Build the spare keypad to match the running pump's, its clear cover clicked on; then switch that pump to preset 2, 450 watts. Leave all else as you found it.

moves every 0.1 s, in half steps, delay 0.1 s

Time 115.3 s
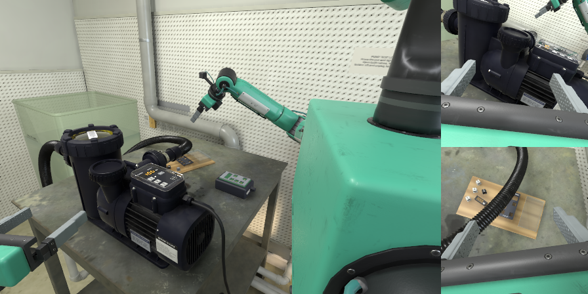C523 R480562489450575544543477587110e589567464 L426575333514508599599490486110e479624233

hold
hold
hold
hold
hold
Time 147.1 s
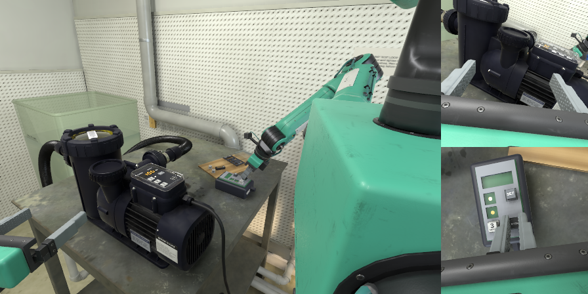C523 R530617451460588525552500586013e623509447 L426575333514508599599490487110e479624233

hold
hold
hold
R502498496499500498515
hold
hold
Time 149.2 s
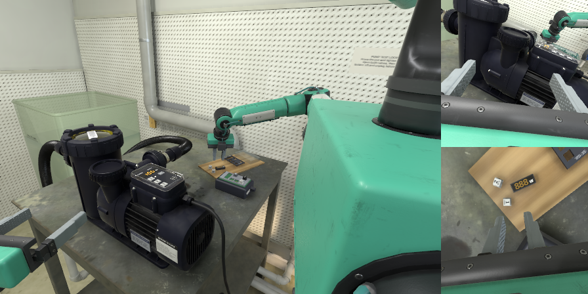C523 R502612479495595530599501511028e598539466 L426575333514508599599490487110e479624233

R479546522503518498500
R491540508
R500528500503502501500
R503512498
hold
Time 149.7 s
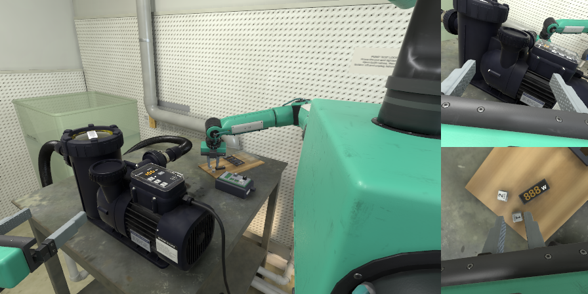C523 R498623483500595531600500499028e589551467 L426575333514508599599490487110e479624233

hold
hold
R502508499
R503518498
R506522498
R504520499
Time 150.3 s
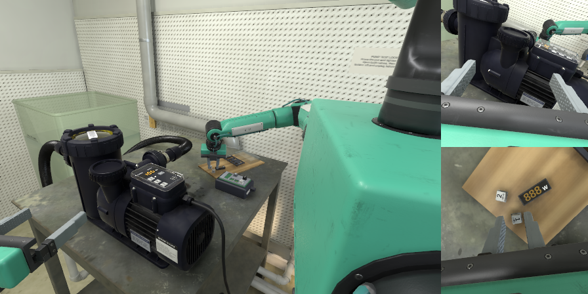C523 R498626484500595531600500499028e588551467 L426575333514508599599490487110e479624233

R502514499
R502508499
R502502499
hold
hold
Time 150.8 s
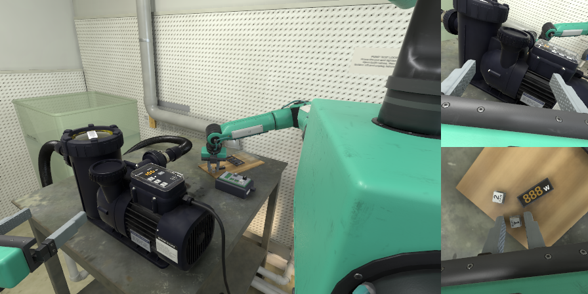C523 R498629484500595531600500499028e588552467 L426575333514508599599490487110e479624233

R502496499500500500482
hold
hold
R501498497
R502484496
R503462493499496498496
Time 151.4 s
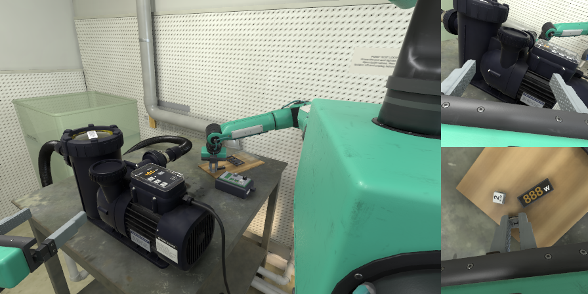C523 R498629484500595531600500499013e588553467 L426575333514508599599490487110e479624233

R507440488495480496500
R512426475489454491500
R520422465484434487500
R521426459484424487500
R521438459483420490500
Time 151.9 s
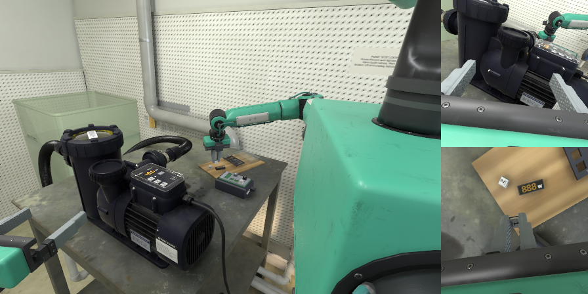C523 R501612479497597523593494536013e593544467 L426575333514508599599490487110e479624233

R521452459484418491500
R521464459484416494500
R522478461485416496500
R520488462486418500500
R520494462488418503500
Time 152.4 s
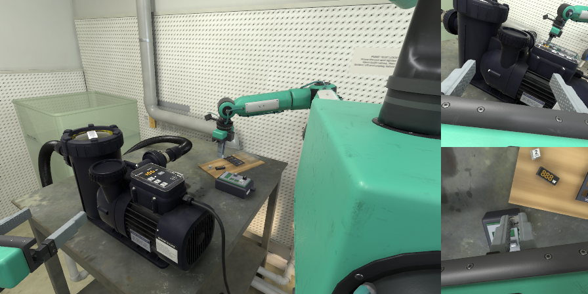C523 R506602468493600506541498591013e601533464 L426575333514508599599490487110e479624233

R520496462487418506500
R521498459488416508500
R523500460491418511500e524484489
R524504457490418514500
R524508457490420517500
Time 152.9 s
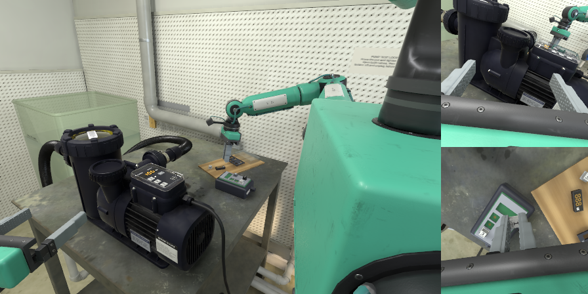C523 R512603458488599489466507594013e608526461 L426575333514508599599490487110e479624233

R524512457492424517500
R522516458494432519500
R521522464495442518500
R515528475497458514500
R507532486
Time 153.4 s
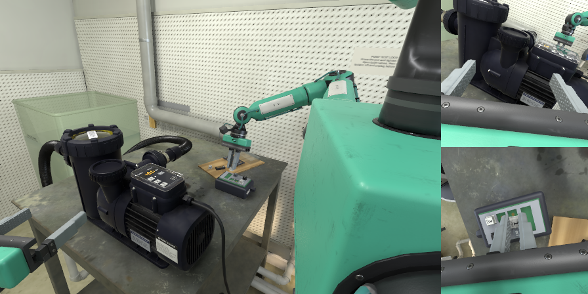C523 R517608448484595474417502556013e612522458 L426575333514508599599490487110e479624233

R503526493499494503500
R503512498500498500500
hold
hold
hold
R499504496503502501500
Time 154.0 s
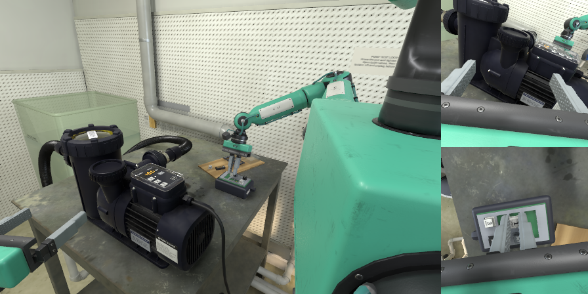C523 R517612448484595473414500551013e611523459 L426575333514508599599490487110e479624233

R500512493
R501518494503502501500
R502516496
R502510499
R502502499
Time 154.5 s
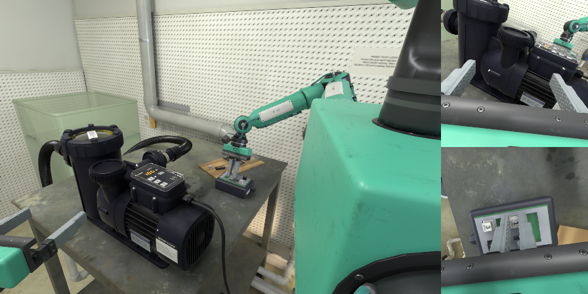C523 R517616447484595475415499553013e610524459 L426575333514508599599490487110e479624233

hold
hold
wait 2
R503500498502500499500
R503504498
R501506497
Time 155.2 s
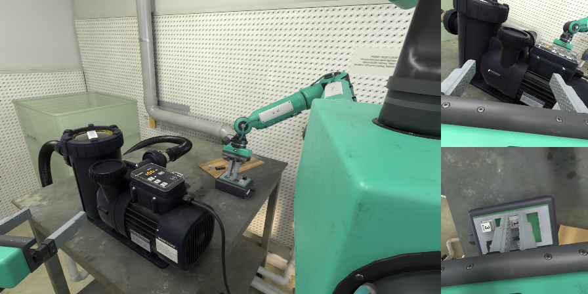C523 R517617447484596476415499553013e610524459 L426575333514508599599490487110e479624233

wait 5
R502500496
hold
hold
R503500498500498500515
hold
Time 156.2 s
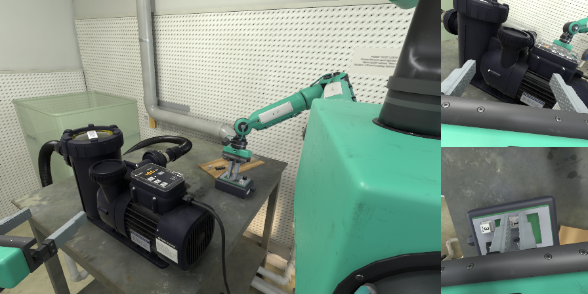C523 R517618447484596476415499553014e610524460 L426575333514508599599490487110e479624233

R501500497500500500500
R501498497
R502484499500502500500
R501462502502506499500
R497452514505522497500
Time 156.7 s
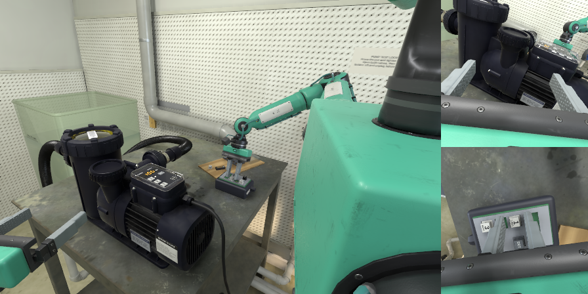C523 R517616447484596476415500553028e610524459 L426575333514508599599490487110e479624233

R491456533510546493500e507496495
R487468545513566491500
R486478553514576493500
R486484553515580497500
R487488552516582501500
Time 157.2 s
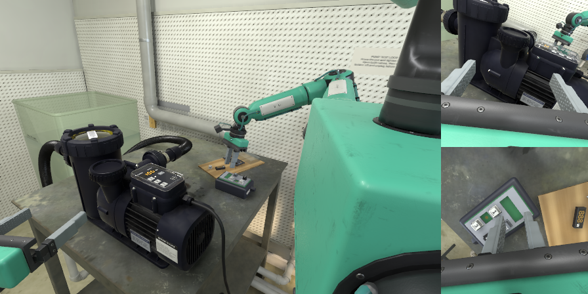C523 R514607458482598494453497588028e612522458 L426575333514508599599490487110e479624233

R488490550516582506500
R489494548516580509500
R488496550515580514500
R488500550512578518500e491522508
R487504552513578523500
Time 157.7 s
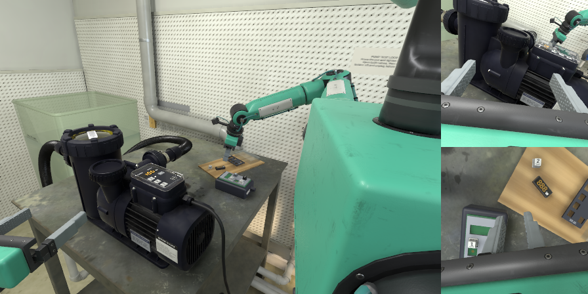C523 R511606472480596521526484595028e610522459 L426575333514508599599490487110e479624233

R486510553514576527500
R487522552513574530500
R488534554513568533500
R488540550511560531500
R491544540509548528500
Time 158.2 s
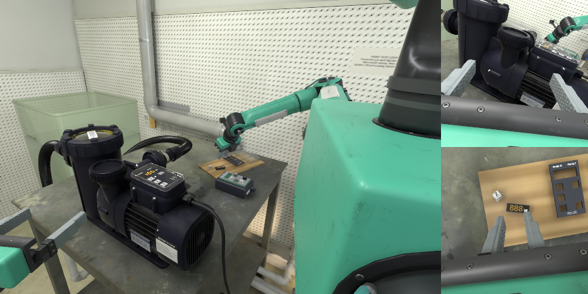C523 R507612487478586545582492556028e606529462 L426575333514508599599490487110e479624233

R494544526506532520500
R498538511504516509500
R503526501
R502512496
hold
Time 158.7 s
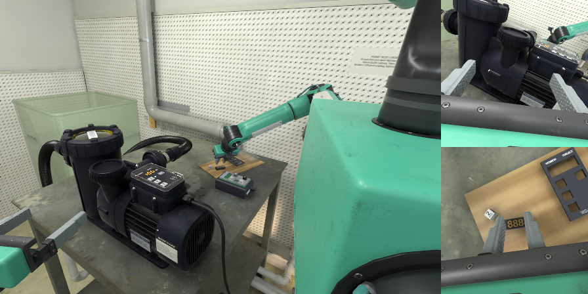C523 R506622493478582553592500538028e601535464 L426575333514508599599490487110e479624233

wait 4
R502496499
hold
hold
R502496496
hold
R503496498500500500534
R503500498
R505504497
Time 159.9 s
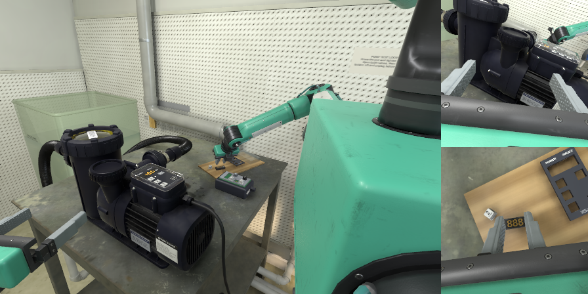C523 R506622493478582553592500538038e601535464 L426575333514508599599490487110e479624233

R503510498
R503514501
R501518502
R498518501
R498514501
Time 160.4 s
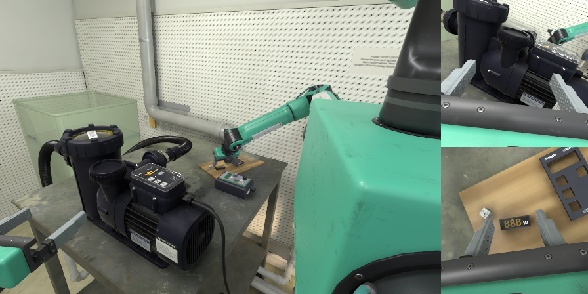C523 R506626493478582553592500538062e600537465 L426575333514508599599490487110e479624233

R500508500
R502502499
hold
hold
R501498497500500500481
hold
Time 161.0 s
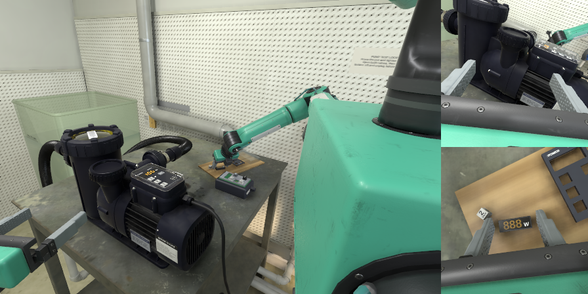C523 R506628494478582553592500538062e599538465 L426575333514508599599490487110e479624233

hold
hold
R502484496
R502464496500500500495
R504440488500496500500
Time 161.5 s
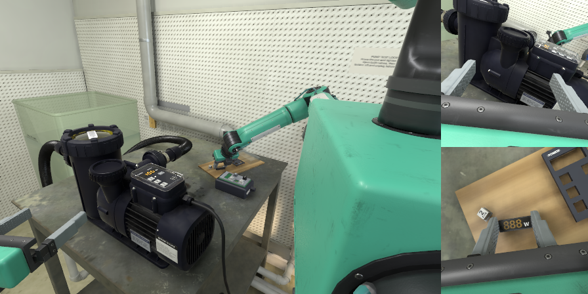C523 R506627493478582553592500538047e600538465 L426575333514508599599490487110e479624233

R505424472499488498500
R508414458497480499500
R512414446497474499500
R513426438497470499500
R513448433497466499500e542458473
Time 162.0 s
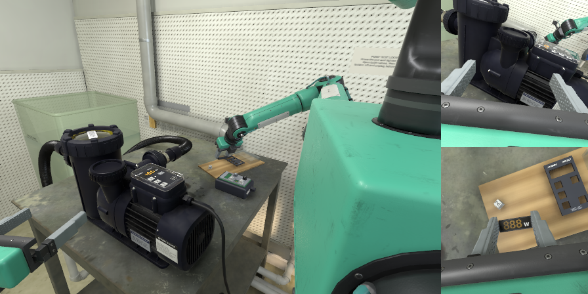C523 R507608486472583549586500550047e608526461 L426575333514508599599490487110e479624233

R513472431497464499500
R515490429498464501500
R515502429501464502500
R515512427501466502500
R514520432501472502500
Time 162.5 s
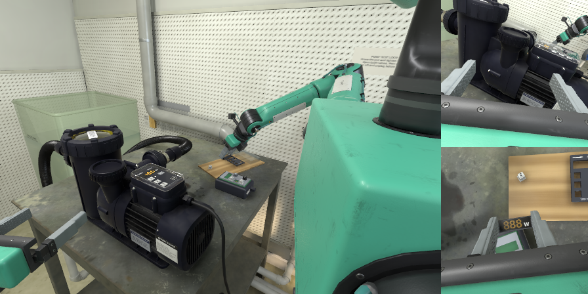C523 R511602468458583537566500575047e617515454 L426575333514508599599490487110e479624233

R512528443501478504500
R509534460499484503500
R505536479500492500500
R503528493
hold
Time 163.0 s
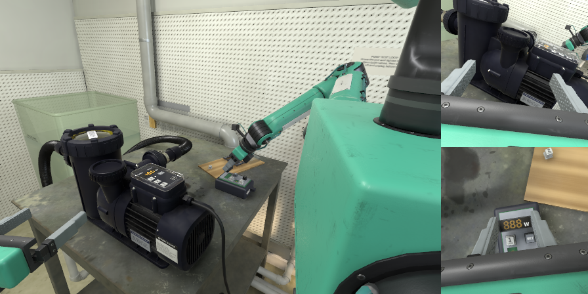C523 R513610455451582529551500586047e618516453 L426575333514508599599490487110e479624233

hold
hold
hold
R502504499501500502500
R501510502
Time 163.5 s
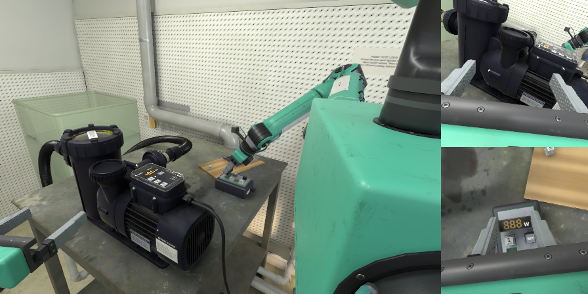C523 R513612455451582529551500586047e617517454 L426575333514508599599490487110e479624233

R500516500501500502500
R501516497
R502510496
hold
hold
